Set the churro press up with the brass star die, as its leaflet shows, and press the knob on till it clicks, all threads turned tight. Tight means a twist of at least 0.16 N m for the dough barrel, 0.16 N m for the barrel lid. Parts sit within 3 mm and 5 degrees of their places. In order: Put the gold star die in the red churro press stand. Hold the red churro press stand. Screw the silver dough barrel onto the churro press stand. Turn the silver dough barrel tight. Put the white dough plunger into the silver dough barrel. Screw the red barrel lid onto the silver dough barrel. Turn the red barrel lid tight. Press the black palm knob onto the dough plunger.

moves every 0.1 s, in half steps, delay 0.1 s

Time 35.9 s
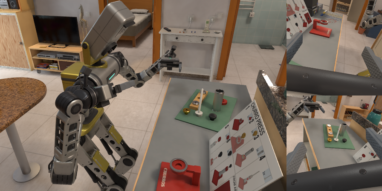C529 R482589428562511577573457447110e432654385 L538622542488507401401501512110e490665598

hold
R500496500 L500496500
R500486500e500486500 L500486500e500486500
R500472500e501472502 L500472500e500470500
R500460500e500460500 L500460500e500460500
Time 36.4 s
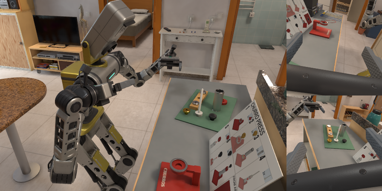C529 R482587428562511577573457447110e432652385 L538619542488507401401501512110e490664598

R500450500e500450494 L500452500e503456503
R500450500e500450494 L500450500e505456502
R500458500e499458498 L500456500e502460499
R500462500e500462500 L500462500e500460500
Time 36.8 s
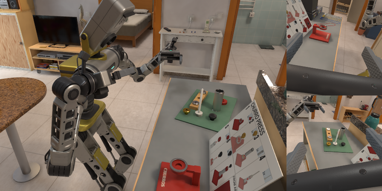C529 R482576428562511577573457447110e432642384 L538609542488507401401501512110e491654598

R500462500e500462500 L500462500e498462501
R500464500e501464502 L500464500e497462499
R500462500e501462502 L500462500e499462498
R500460500e500460500 L500460500e500460500
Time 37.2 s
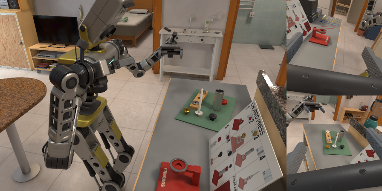C529 R482568428562511577573457447110e432633384 L538600542488507401401501512110e491646598

R500460500e500462500 L500462500e500460500
R500462500e501462502 L500462500e500460500
R500464500e500464504 L500464500e497462499
R500474500e499474509 L500472500e494466496
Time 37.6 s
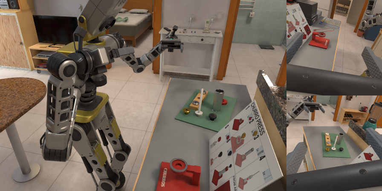C529 R482559428562511577573457447110e432625384 L538592542488507401401501512110e491637598

R500486500e500488506 L500488500e495482498
R500496500
hold
hold
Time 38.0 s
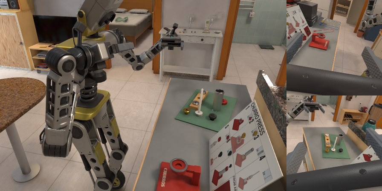C529 R482557428562511577573457447110e432621386 L538589542488507401401501512110e490632598

hold
L500498500
B494500500
B480500500
B466500500
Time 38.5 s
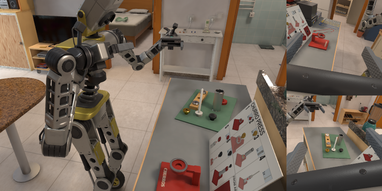C529 R481557428562511577573457447110e431621386 L537589542488507401401501512110e489632598

B462500500
B470500500
B485500499
B498500494
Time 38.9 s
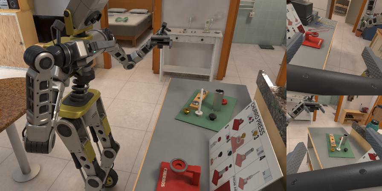C529 R466556432563511577573456447110e417621389 L521589546488507401401501512110e475632601

B502500483
B502500471
L497498499 B500500459
R497500499 B500500448
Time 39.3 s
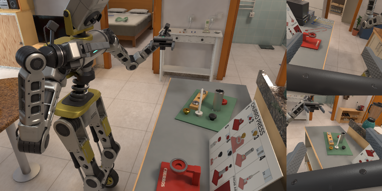C529 R462557429567511573569457443110e411621389 L525589539482507402402501519110e479632599

L501500497 B500500439
R499500498 B500500433
B499500429
B499500426
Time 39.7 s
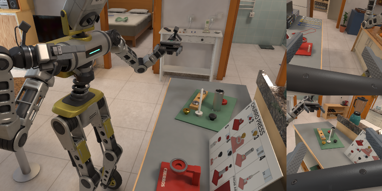C529 R446557422580511559557457430110e390621393 L529589517463507407407501537110e495632586

B500500426
B500500428
B500500432
B500500439
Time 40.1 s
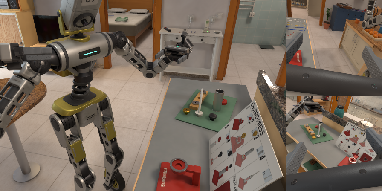C529 R426557418591511539540457419110e364621402 L528589492443507418418501557110e510632567

B500500447
B500500457
B500500469
L501500502 B500500481
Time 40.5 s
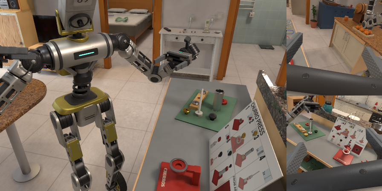C529 R412557418596511525527457414110e347621413 L524589476431507428428501569110e519632551

R503500501 B502500493
L501500502 B511500499
B525500501
B536500500
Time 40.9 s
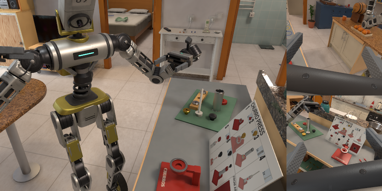C529 R411556417597511523525456414110e345621414 L524589473430507429429501570110e521632546

B538500500
B528500500
hold
hold
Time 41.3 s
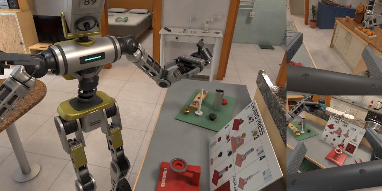C529 R421557404597511523526457413110e355621402 L535589460430507429429500570110e531632535

L497498508500500500465 B500500500
L506508515502494499500
L515524528505486496500
L519544555508476493500
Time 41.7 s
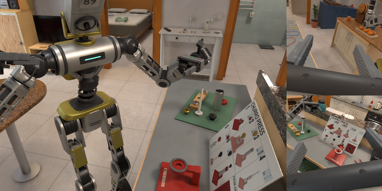C529 R421557405597511523525457414110e355621402 L535590462431508428428500569075e530633536

L524562572510466492500
L529580574514456492500e410534561
L532590576520448490500e397534551
L532594577522442491500
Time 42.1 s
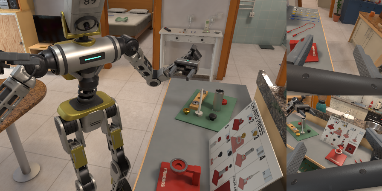C529 R421557405597511523525457414110e355621402 L541603476452517414413500549075e516638549

L535596579523440493500
L535596579525438497500
L536598580526438501500
L534598581525440503500
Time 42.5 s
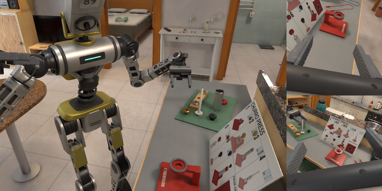C529 R421557405597511523525457414110e355621402 L549626496501537407400500499075e491643557

L532598582524440506500e408506484
L532598582523442508500e421506475
L531598578521446509500
L529596568516454509500
